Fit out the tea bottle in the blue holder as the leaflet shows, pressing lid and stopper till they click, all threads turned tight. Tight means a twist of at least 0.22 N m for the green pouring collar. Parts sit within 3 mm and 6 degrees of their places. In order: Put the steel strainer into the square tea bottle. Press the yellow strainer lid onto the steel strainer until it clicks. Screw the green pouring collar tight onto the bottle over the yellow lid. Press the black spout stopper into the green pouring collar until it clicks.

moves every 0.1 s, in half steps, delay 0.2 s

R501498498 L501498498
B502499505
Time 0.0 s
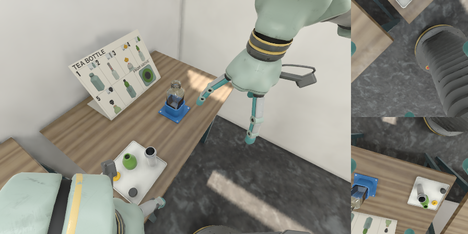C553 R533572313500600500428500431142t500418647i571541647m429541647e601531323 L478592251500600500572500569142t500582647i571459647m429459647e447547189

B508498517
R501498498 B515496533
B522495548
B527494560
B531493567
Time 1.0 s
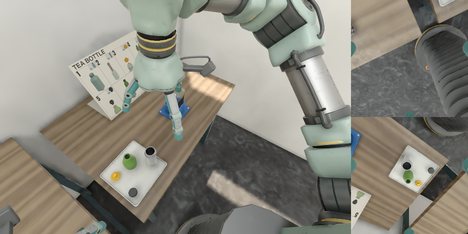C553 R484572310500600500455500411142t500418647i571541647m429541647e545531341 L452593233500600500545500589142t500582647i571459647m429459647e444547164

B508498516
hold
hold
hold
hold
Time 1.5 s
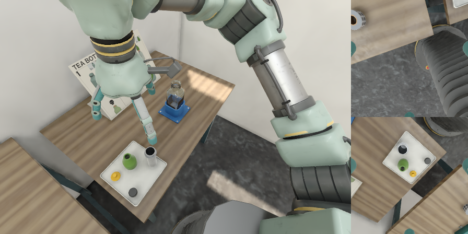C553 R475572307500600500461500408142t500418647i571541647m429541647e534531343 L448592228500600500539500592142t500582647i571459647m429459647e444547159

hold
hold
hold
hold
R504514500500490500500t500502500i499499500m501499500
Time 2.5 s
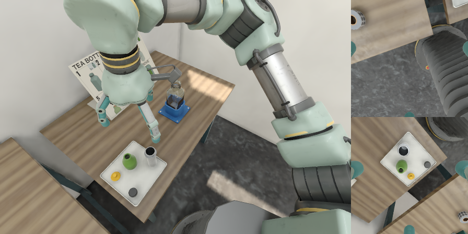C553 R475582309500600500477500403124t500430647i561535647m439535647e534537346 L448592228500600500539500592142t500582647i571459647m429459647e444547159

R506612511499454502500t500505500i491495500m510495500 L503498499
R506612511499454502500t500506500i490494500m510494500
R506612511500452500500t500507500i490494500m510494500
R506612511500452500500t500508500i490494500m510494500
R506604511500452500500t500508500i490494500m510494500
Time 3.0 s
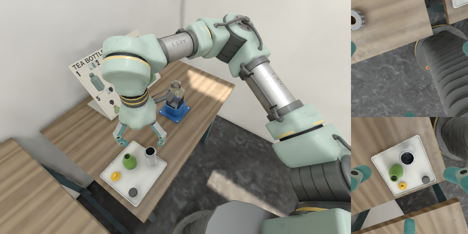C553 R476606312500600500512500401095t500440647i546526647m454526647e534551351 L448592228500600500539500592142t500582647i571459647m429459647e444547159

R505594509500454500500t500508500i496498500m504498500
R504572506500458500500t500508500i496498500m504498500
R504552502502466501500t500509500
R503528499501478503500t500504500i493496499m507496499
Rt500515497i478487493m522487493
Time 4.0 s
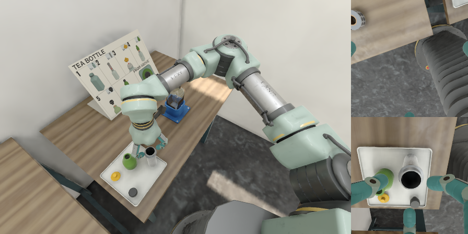C553 R477628314500600500548500412063t500459647i534519646m466519646e535562354 L448592228500600500539500592142t500582647i571459647m429459647e444547159

R501496498
R503494497
hold
hold
hold
hold
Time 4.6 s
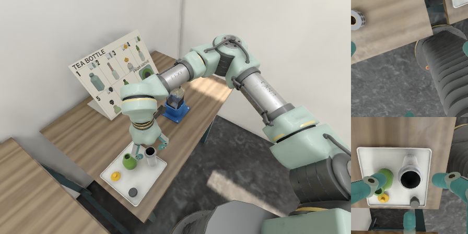C553 R477627314500600500548500412068t500458646i536521646m464521646e535562354 L448592228500600500539500592142t500582647i571459647m429459647e444547159

R503508499t500504500i496498500m504498500
R505522498
R507534499t500505500i496498500
R507540499t500504500i496498500m504498500
R505536498t500504500i496498500m504498500
R503530497t500504500i496497500m504498500
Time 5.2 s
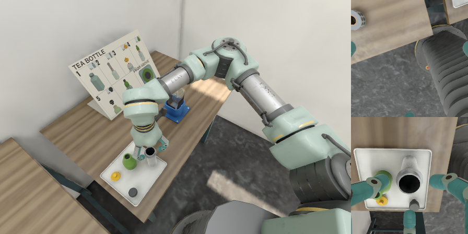C553 R478632314500600500548500412058t500463646i532518647m468519646e535565354 L448592228500600500539500592142t500582647i571459647m429459647e444547159

R501520498t500504500i496497500m504498500
R501512498t500504500i496498500m503498500
Rt500504500i496498500m503498500
Rt500504500i496498500m503498500
Rt500504500i496498500m503498500
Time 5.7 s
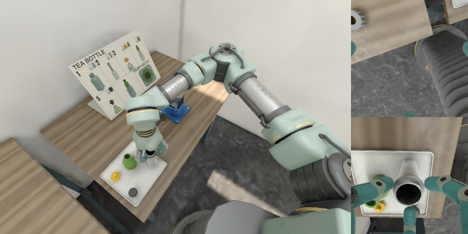C553 R478637314500600500548500412045t500469646i526515646m473516646e534568354 L448592228500600500539500592142t500582647i571459647m429459647e444547159

Rt500504500i496498500m503498500
Rt500504500i496498500m503498500
Rt500504500i496497500m503498500
R503484499500498500500t500499500i500499500m501499500
R503462499500492500500t500505498i492495496m507496497
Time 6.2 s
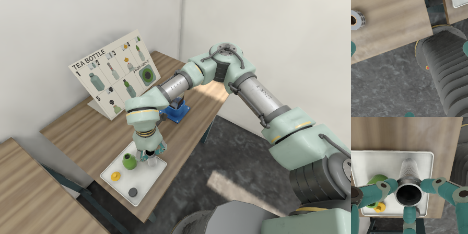C553 R478637314500600500548500412035t500474647i521513647m477513646e534568354 L448592228500600500539500592142t500582647i571459647m429459647e444547159

R507434510500486500500t500512495i485491492m514492493
R513412530500478500500t500517493i479489489m520489490
R519400555500474500500i480489490
R525398575500472500500
R530402589500470500500t500510496i487492494m513493495
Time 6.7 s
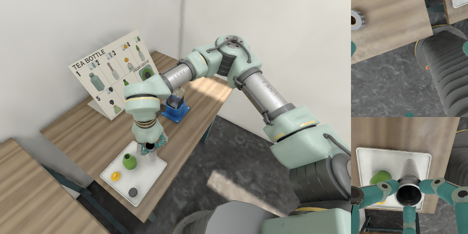C553 R479624318500600500557500418032t500476646i520512646m478512645e539560356 L448592228500600500539500592142t500582647i571459647m429459647e444547159

R531406596500470500500
R531408596500470500500
R530410597501470498500
R532412598501470498500
R533416601502470501500i486492494m514492494
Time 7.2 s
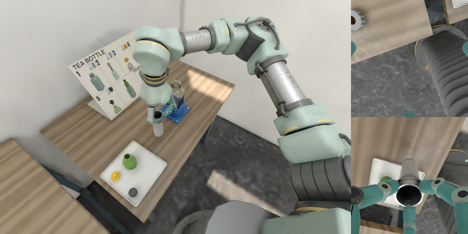C553 R485604339500600500574500432032t500476646i520512646m478513646e553550358 L448592228500600500539500592142t500582647i571459647m429459647e444547159

R535424606502470501500
R535432611502470501500i486492493
R537442616501470498500m513493494
R538452619501470498500
R538466619502470501500t500511495i485491492m515492493
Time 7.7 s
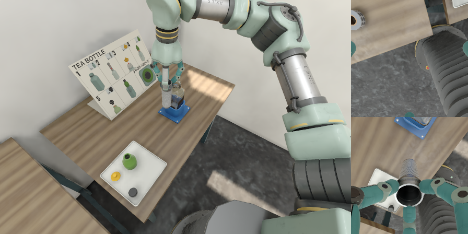C553 R492589363500600500587500450032t500476646i520512646m478512646e562543357 L448592228500600500539500592142t500582647i571459647m429459647e444547160

R537480616502470501500t500513495i483490492m517491492
R533492601502472501500t500515494i481489490m519490491
R526498578503476499500
R516498547503484499500
R508498521503490499500t500509496i487493494m513493494
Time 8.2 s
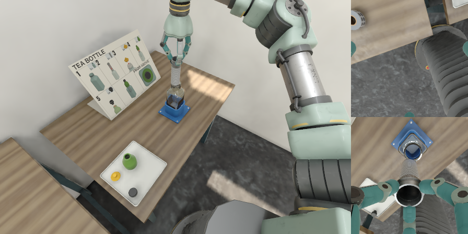C553 R500585387500600499595500469032t500476646i520512646m478513646e562540356 L448592229500600500539500592142t500582647i571459647m429459647e444547160

hold
hold
hold
hold
hold
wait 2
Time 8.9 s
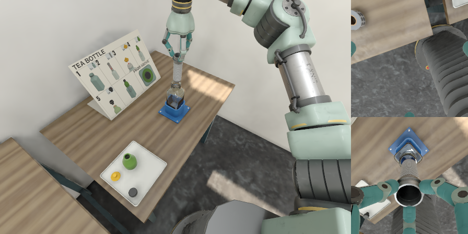C553 R500585390500600500596500473032t500476646i520512646m478512646e562540356 L448592228500600500539500592142t500582647i571459647m429459647e444547159

hold
R500504496
R498512495
R497520497
R497526497
R500534496
R502544496
R504560495
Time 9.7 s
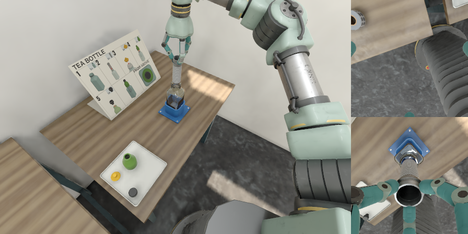C553 R500589390500600500596500473032t500476646i520512646m478512646e562543357 L448592228500600500539500592142t500582647i571459647m429459647e444547159

R503574497
R502584496
R502586496
R502574496
R504560495
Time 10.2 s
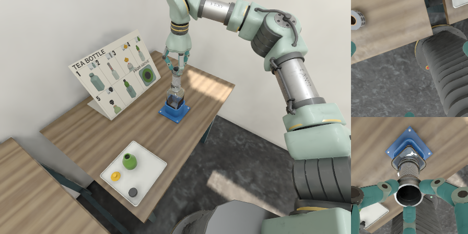C553 R500605390500600500596500473032t500476646i520512646m478512646e564552360 L448592228500600500539500592142t500582647i571459647m429459647e444547159

R503540495
R502528496
R502514496
hold
Rt500511496i486492494m515493494
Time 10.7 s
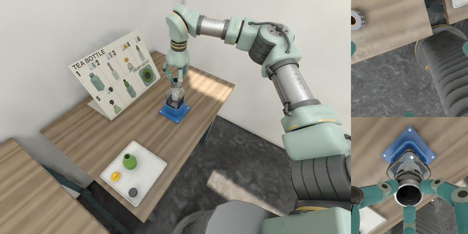C553 R500616389500600500596500473032t500476646i520512646m478512646e565557361 L448592228500600500539500592142t500582647i571459647m429459647e444547159

Rt500513495i484491492m516492493
Rt500514494i482490491m518491491
Rt500515494i481490490m519491491
Rt500508497i490495496m510495496
R503496497t500499500i500500501m500500501
R503494497t500498500i501501500m499501500
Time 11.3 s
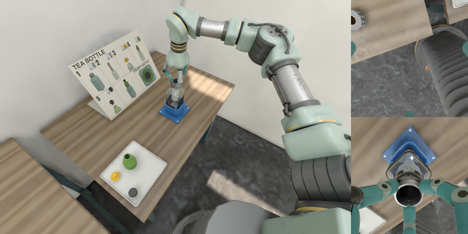C553 R500616389500600500596500473033t500475646i520511646m478512646e565557361 L448592228500600500539500592142t500582647i571459647m429459647e444547159

Rt500497500i502501500m498501500e490490498
R501484494500498500500t500497500i503502500m497502500
R496464489500494500500i502502500
R482456467500488500500m499501500
R462466434500480500500t500499500i503502500m499501500
R443486403500476500500
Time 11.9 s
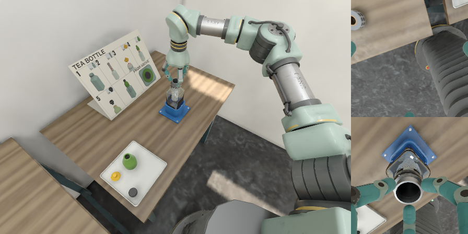C553 R500613389500600500597500475041t500471646i524513646m475514646e565554361 L448592229500600500539500592142t500582647i571459647m429459647e444547159

R433504388500474500500m499501500
R432518385500472500500t500499500
R432524385500472500500
R434530386499472502500
R434532386499474502500
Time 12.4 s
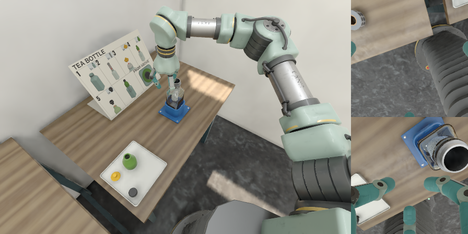C553 R487613368500600500600500493045t500470646i526515647m474515646e556552359 L448592228500600500539500592142t500582647i571459647m429459647e444547159

R433534388499474502500
R433536388500474500500
R433538388500472500500
R433538388500472500500
R432540389499472502500
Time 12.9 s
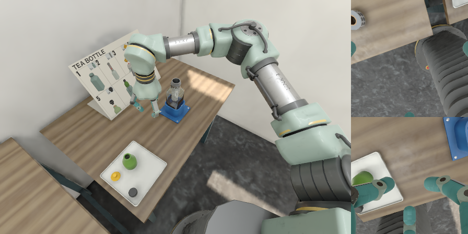C553 R472621345500600500599500513045t500469646i526515647m474515646e539554355 L448592228500600500539500592142t500582647i571459647m429459647e444547160

R434542390499474502500
R436544391499474502500
R437548394500474500500
R437552394500472500500
R438558396500472500500
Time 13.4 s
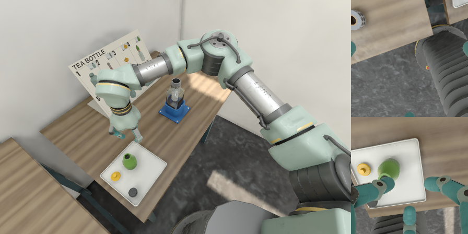C553 R457630321500600500594500533045t500469646i526515647m474515646e520559345 L448592228500600500539500592142t500582647i571459647m429459647e444547160

R444566406499472502500
R453576419499474502500
R468574441499476502500
R481566465499480502500
R493546486499486502500
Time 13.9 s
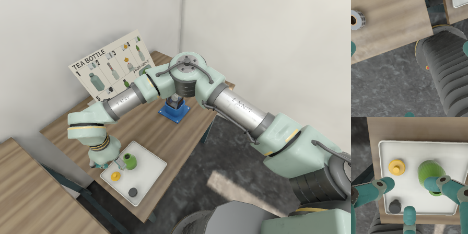C553 R444645301500600500586500552045t500469646i526515647m474515646e504569331 L448592228500600500539500592142t500582647i571459647m429459647e444547159

hold
R502506501
hold
hold
hold
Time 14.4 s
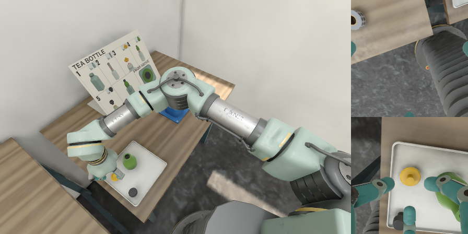C553 R442653298500600500581500558045t500469646i526515647m474515646e502573330 L448592228500600500539500592142t500582647i571459647m429459647e444547159

hold
R504498502
R505498504
hold
hold
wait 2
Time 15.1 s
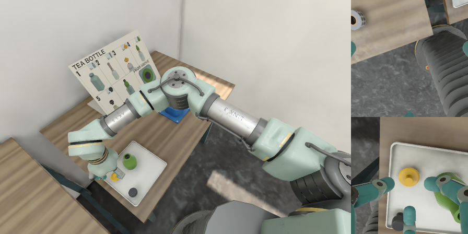C553 R442653298500600500581500558045t500469646i526515647m474515646e502573330 L448592228500600500539500592142t500582647i571459647m429459647e444547159

R503506499t500504500i496498500m503498500
R503518497
R503530497t500504500i496498500m503498500
R501534498t500504500i496497500m503498500
R500532500t500504500i496497500m503498500
R503528499t500504500i496497500m503498500
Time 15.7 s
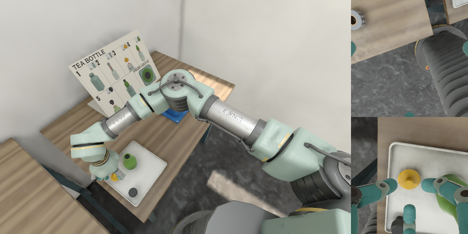C553 R442657298500600500581500558037t500474646i522513647m477513646e502575330 L448592228500600500539500592142t500582647i571459647m429459647e444547159

R503518499t500504500i496498500m503498500
R503508499t500504500i496498500m503498500
R503502499t500504501i496498500m503498501
R503500499t500504501i496498500m503498501
Rt500504500i495498500m504498500
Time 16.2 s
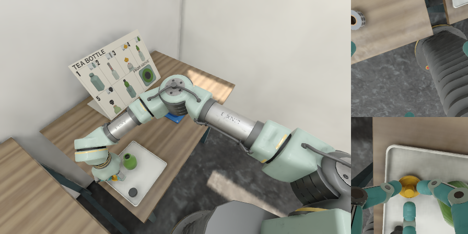C553 R442662298500600500581500558023t500481646i516509647m482510646e502579329 L448592228500600500539500592142t500582647i571459647m429459647e444547159

Rt500506500i495498500m505497500
Rt500506500i495497500m505497500
Rt500505500i495497500m505497500
Rt500500499i500499499m505497499
Rt500505497i494496496m505497497
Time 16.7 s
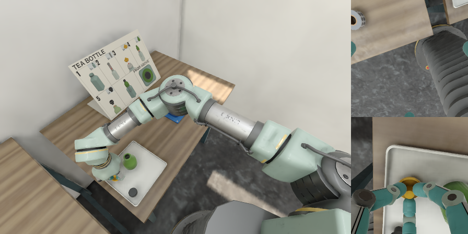C553 R442662298500600500581500558011t500487648i511507648m487507647e502579329 L448592228500600500539500592142t500582647i571459647m429459647e444547159

R503486499t500514493i484490490m515492491
R502464501500498500500t500518491i479488486m519490487
R504432502500496500500i480488487
R506402505502494501500t500515492i481487487m518489488
R517390521500492500500
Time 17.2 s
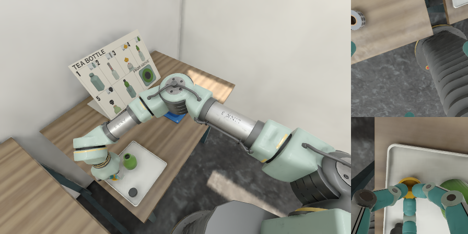C553 R442657298500600500581500559008t500489646i510507647m489507646e502576329 L448592228500600500539500592142t500582647i571459647m429459647e444547159

R532392545500492500500
R547406570500492500500
R557420586500492500500
R562430595501492498500
R563434597501492498500
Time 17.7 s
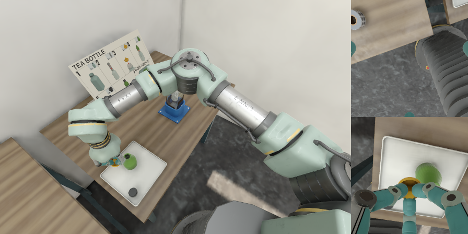C553 R449636308499600500577500564008t500489646i510507646m489506646e512561338 L448592228500600500539500592142t500582647i571459647m429459647e444547159

R565438598501492498500
R565440598500492500500
R567444599500490500500
R566444601500490500500
R568446602501492498500
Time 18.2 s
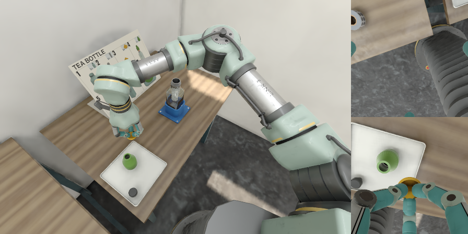C553 R462623330499600500573500569008t500489646i510507646m489506646e530553350 L448592228500600500539500592142t500582647i571459647m429459647e444547159

R566448601501492498500
R566450601501492498500
R566452601500492500500
R567454603500492500500
R569458604500492500500
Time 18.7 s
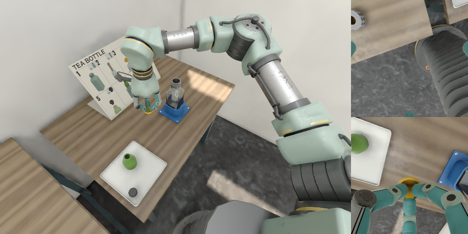C553 R475613350500600500569500573008t500489646i510507646m489506646e544549355 L448592228500600500539500592142t500582647i571459647m429459647e444547159

R569462604500492500500
R571468605501492498500
R567474603501492498500
R565484598503492499500
R556492583502492501500
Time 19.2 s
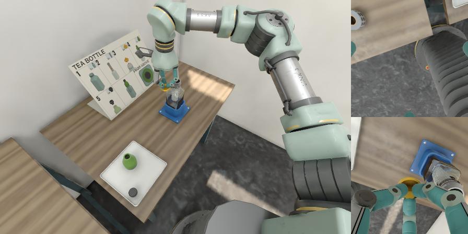C553 R491605376500600499564501577008t500489646i510507646m489506646e560548358 L448592228500600500539500592142t500582647i571459647m429459647e444547159

R545498565502492501500
R529500542
hold
hold
Ri481486487
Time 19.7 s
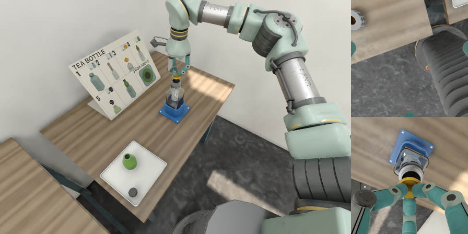C553 R500605389499600500560501580008t500489646i510507646m489506646e564549359 L448592228500600500539500592142t500582647i571459647m429459647e444547159

R502496496
hold
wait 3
R501494494
hold
hold
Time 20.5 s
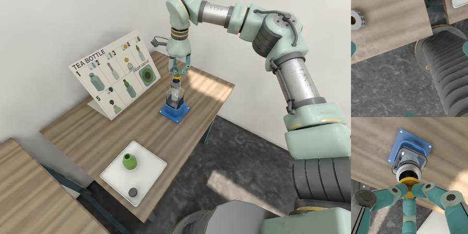C553 R500605390500600500560500580008t500489646i510507647m489506646e565549359 L448592228500600500539500592142t500582647i571459647m429459647e444547159

hold
hold
R500510496
R497522497
R499532497
R501530498
